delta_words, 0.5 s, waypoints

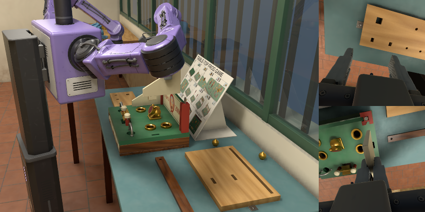R 30 348 1128, 1 100 0, 26 0 -96, 11. L -224 481 1688, 0 100 0, 32 0 -95, 69. Base. Camera 653, 0 38 92, 100 0 0

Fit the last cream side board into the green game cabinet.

R down 111 tipaway 0 close 10 L right 1 down 1 away 1 tipaway 0 B500500500
